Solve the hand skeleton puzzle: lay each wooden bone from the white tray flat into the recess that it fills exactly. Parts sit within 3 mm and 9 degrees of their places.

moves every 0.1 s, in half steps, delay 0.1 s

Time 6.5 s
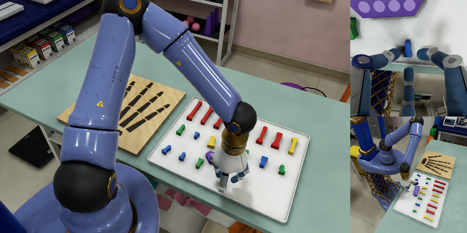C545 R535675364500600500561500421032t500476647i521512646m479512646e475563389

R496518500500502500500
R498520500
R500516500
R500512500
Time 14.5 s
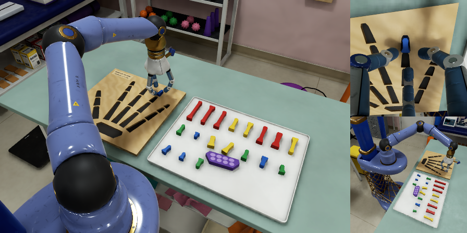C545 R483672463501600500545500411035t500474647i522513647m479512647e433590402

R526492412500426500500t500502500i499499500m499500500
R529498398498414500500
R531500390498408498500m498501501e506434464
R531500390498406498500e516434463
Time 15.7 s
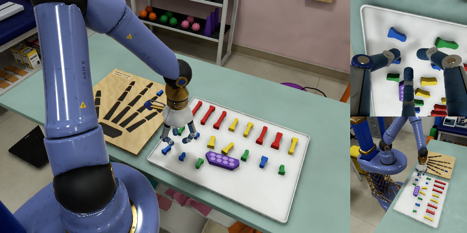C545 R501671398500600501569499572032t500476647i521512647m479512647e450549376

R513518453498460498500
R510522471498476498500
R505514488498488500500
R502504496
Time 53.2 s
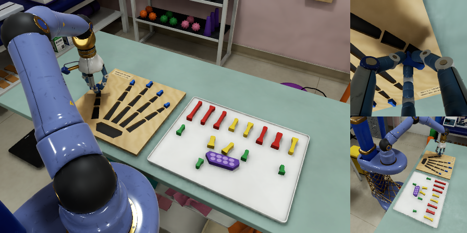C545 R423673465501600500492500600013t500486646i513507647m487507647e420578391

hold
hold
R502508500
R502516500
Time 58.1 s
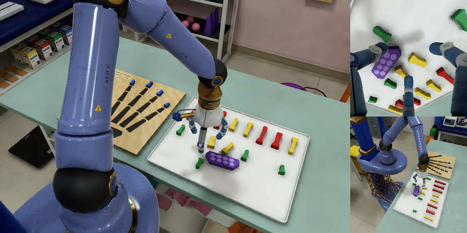C545 R525669396500600500530500595074t500455646i539523646m461523646e468550377

R558520462500508498500
R536530475
R519526489500502500500
R510514493
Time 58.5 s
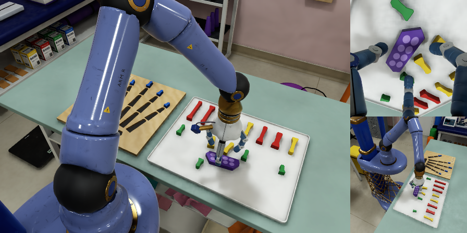C545 R535673389500600500535500594074t500455646i539523646m461523646e478554379

R502502498
hold
hold
R498510500
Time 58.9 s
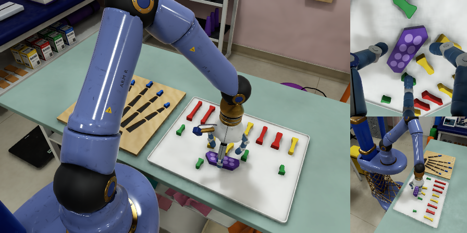C545 R536675388500600500535500594074t500455646i539523646m461523646e480555379

R498520500
R500520500
R500516500
R500512500
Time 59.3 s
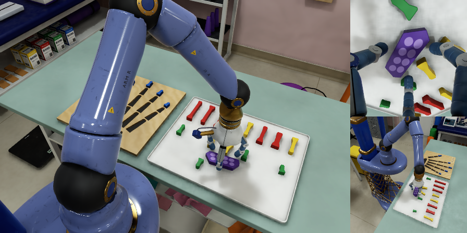C545 R536678388500600500535500594074t500455646i539523646m461523646e481556380

R500508500
R500504500
hold
hold
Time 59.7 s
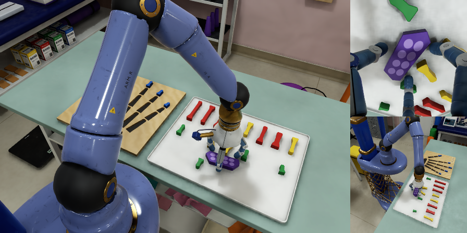C545 R536680389500600500535500594074t500455646i539523646m461523646e482557381

hold
Rt500505500i495497500m505497500
Rt500511500i491494500m509494500
Rt500502500i497498500m503498500
Rt500503499i495497499m505497499
Rt500503500i497499500m503499500
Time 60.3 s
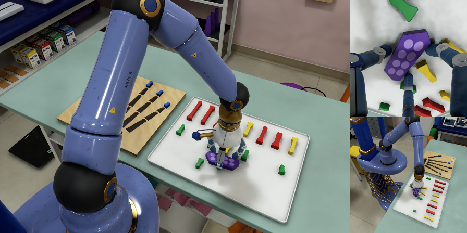C545 R536680388500600500535500594062t500462647i534519647m466519646e482557381

Ri496498500m504498500
Rt500504501m503498501
Rt500501500m502499500
Rt500502499i497498499m503498499
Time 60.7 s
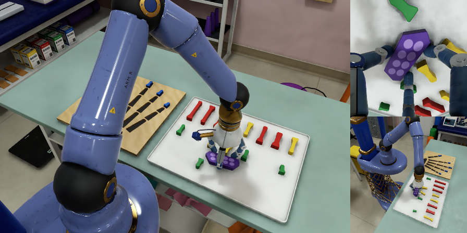C545 R536680388500600500535500594055t500464647i530518646m470518646e482557381

Rt500504499i495497499m505497499
Rm504497499
hold
Rt500504499i499497500m501498500
hold
Ri500497500m500497500
R500490500
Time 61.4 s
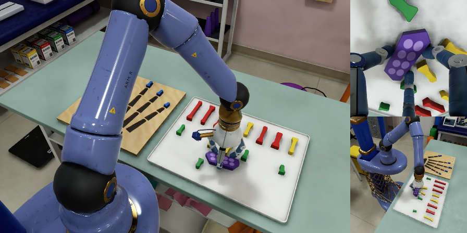C545 R536680388500600500535500594050t500465647i527517646m473517646e482557381

R500474500
R494464502
R482464505e465482492
R461470513500502500500e455480493
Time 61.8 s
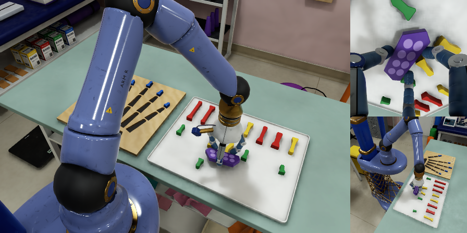C545 R535675389500600500535500594050t500465647i527517646m473516646e480555379

R437478522
R416486530500504500500
R398492535498506500500
R386494538498506500500
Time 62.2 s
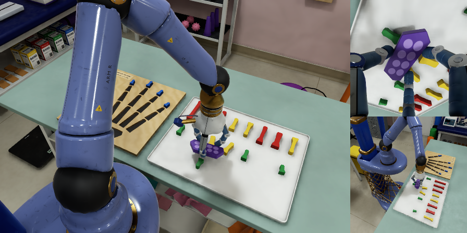C545 R521671394501600500537499593050t500465647i527517646m473516646e469550377

R382496538500504502500e423486483
R384498538500504502500
R384498540500506502500
R384498538500506502500
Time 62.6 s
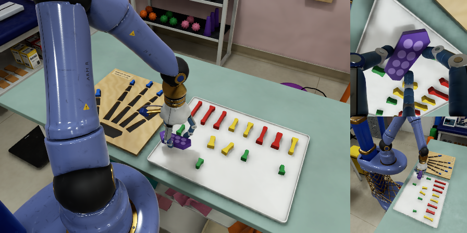C545 R499670401501600500540500592050t500465647i527517646m473516646e453547373

R384498538500504502500
R384498540500504500500e433504485
R384496540500506500500e431510485
R384498538500506502500e435512484
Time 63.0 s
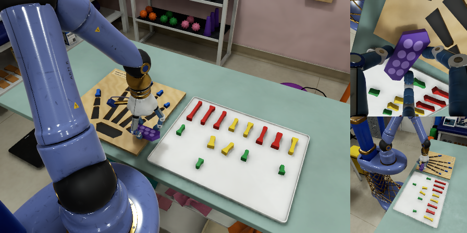C545 R471670411501600500544499590050t500465647i527517646m473516646e438546369

R386500538500504502500
R398502535500504502500
R418508530502504502500
R441516520
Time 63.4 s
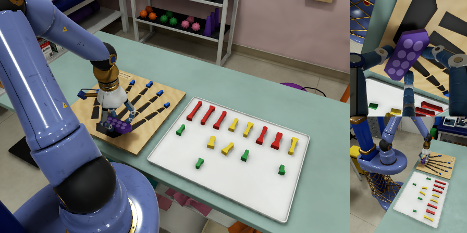C545 R448670419501600500548500588050t500465647i527517646m473516646e425550366

R463524513500502502500
R478522507
hold
hold
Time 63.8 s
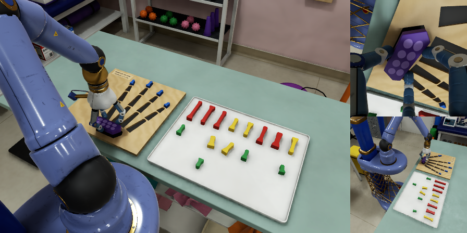C545 R441674422501600500549500587050t500465647i527517646m473516646e420553368

hold
hold
R500508500
R500516500
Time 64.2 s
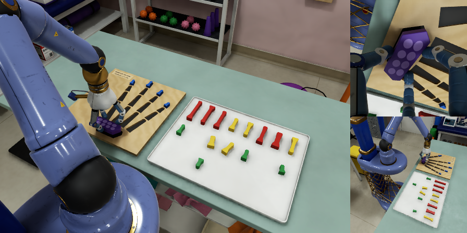C545 R441674422500600500549500587050t500465647i527517646m473516646e420553368

R500516500
R500514500
R502512500
R502510500
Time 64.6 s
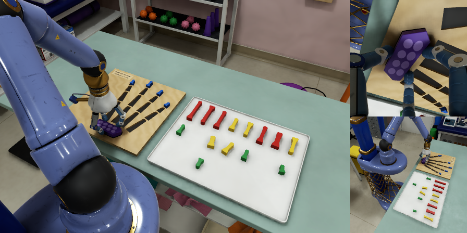C545 R441678422500600500549500587050t500465647i527517646m473516646e420555370

hold
hold
hold
Rt500502500i500498500m500498500
Rt500501500i500500501m501500500
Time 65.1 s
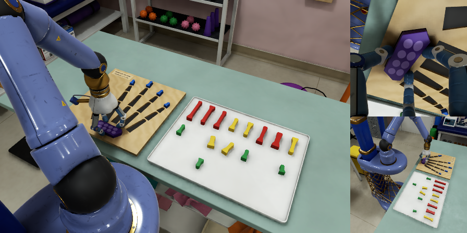C545 R441679422500600500549500587050t500465647i527517646m473516646e420556371

Rt500499500i501501500m499501500
Rt500498500i502501500m498501500
Rt500498500i503501500m497501500
Rt500497500i503501500m497501500
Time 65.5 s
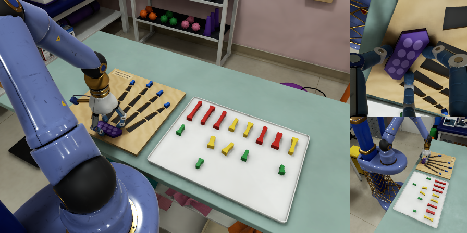C545 R441679422500600500549500587053t500463647i528518647m472517647e420556371

Rt500495500i507504500m493504500
Rt500496500i507503500
hold
hold
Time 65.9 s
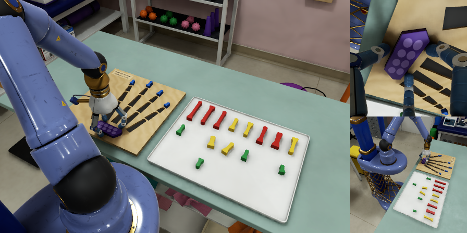C545 R441679422500600500549500587065t500458647i534520647m465521647e420556371

R500492500m499500500
R500476500e495490482
R500472498
R500484500
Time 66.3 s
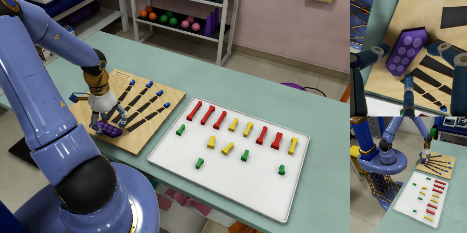C545 R441676422500600500549500587067t500458647i536521647m464521647e420555370

hold
R500500500
hold
hold
R514486497t500503500i498499500m502498500
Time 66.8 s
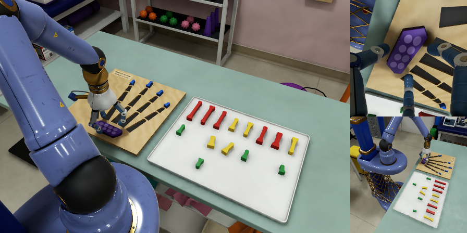C545 R441675421500600500549500587067t500458647i536521647m464521647e420554369

R530474492t500509500i493496500m507496500
R553472484t500512500i490494500m510494500
R577480479t500513500i490494500m510494500
R598490471t500508500i490494500m510494500
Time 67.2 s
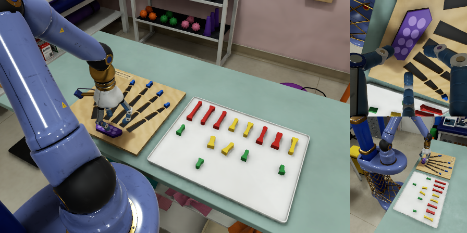C545 R449670419500600500549500587050t500468647i529517647m471517647e424551367

R614496466t500504499i495497499m505497499e553486514
R622498466t500502500i499499500m501499500e555492518
R622500466500498498500t500502500i499499500m501500500e560496522
R620500466t500504499i496498499m504498499e562498522
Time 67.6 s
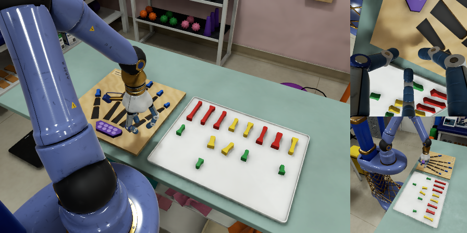C545 R473669412500600500549500587037t500474647i523513646m477513646e436547369

R622500466t500502500i498499500m502499500e564502524
R622500466t500502499i498499499m502499499e566508524
R620500466t500503499i497499499m503498499e568510523
R620500466t500499501i500500501m500500501e570514523
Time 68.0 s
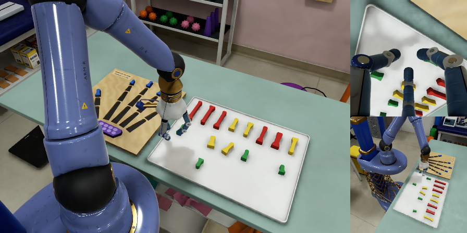C545 R496669405500600500548500588031t500477646i521512646m480512646e450547374

R622500466t500499501e572518523
R622500466t500498501e574522521
R622500466e577526519
R620502466e577528515
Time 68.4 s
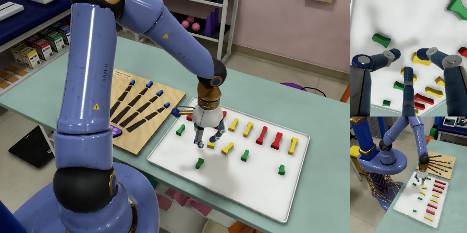C545 R525669397500600500548500588032t500476647i521512647m479512647e466551379

R612504466e575532511
R598508471e569532507
R577514479e557530506
R549522487e543526507
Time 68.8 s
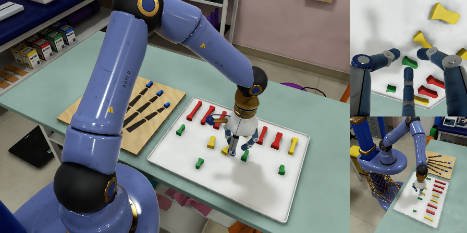C545 R548671390500600499548501588032t500476647i521512647m479512647e482558381

R530526492e530522506
R514518495e516512503
Re504504502
hold
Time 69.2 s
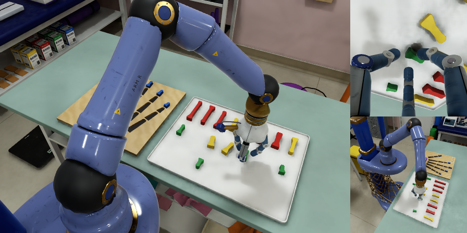C545 R553675388500600500548500588032t500476647i521512647m479512647e489562382

R500500500500498500500
hold
R500500500500500500500
hold
R500508500
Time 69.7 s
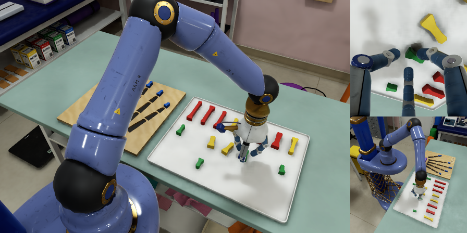C545 R553675388500600500547500588032t500476647i521512647m479512647e489563383

R500518500
R500522500
R500516500
R500512500
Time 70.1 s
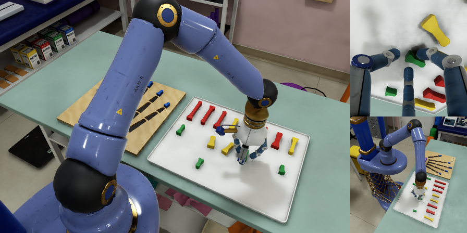C545 R553679388500600499548500588032t500476647i521512647m479512647e490564383

R500508500
hold
hold
hold
Rt500505500i495497500m505497500
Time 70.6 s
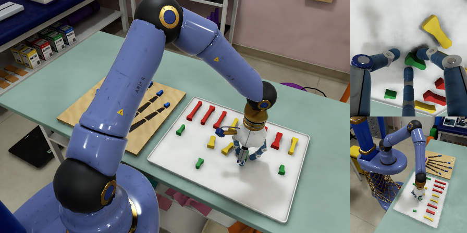C545 R553680388500600500547500588032t500476647i521512647m479512647e491565384

hold
Rt500505500i495497500m505497500
Rt500505500i495497500m505497500
Rt500505500i495497500m505497500
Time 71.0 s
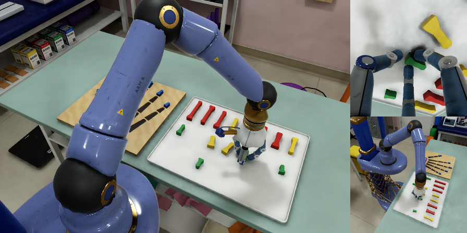C545 R553680388500600500547500588021t500481647i516509647m484509647e491565384

Rt500505500i495497500m505497500
Rt500505500i494497500m506497500
Rt500505500i499499499m501499499
Rt500503498i495497497m505497497
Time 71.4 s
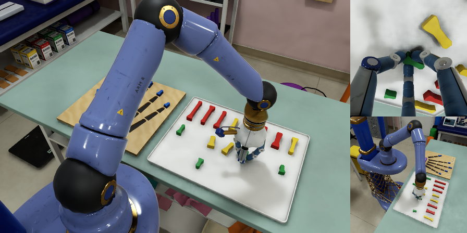C545 R553680388500600500547500588012t500486647i512507648m488507648e491565384

hold
Ri494497497m506497497
Ri495498498m505498498
hold
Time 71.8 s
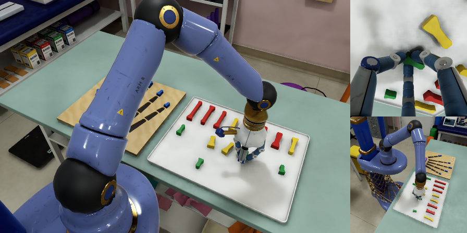C545 R553680388500600500547500588011t500486646i512507647m488506647e491565384

R500490500
R500474500
R494464504
R483464513
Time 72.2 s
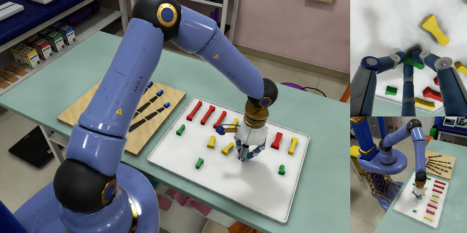C545 R553677388500600500547500588011t500486646i512507647m488507647e490564383

R468470528
R451478545500502500500
R432486561500504500500e439490516
R417492574500506500500e429494519
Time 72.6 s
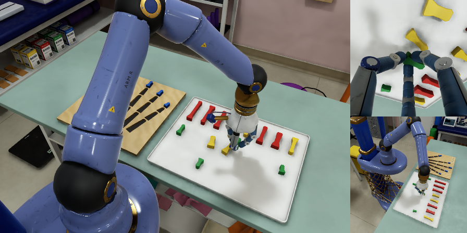C545 R547671394501600500548500588011t500486646i512507647m488507647e483559383

R407496583500506500500e427498517
R405498583500506502500e431500515
R407496583500504502500e433504515
R407498583500504500500
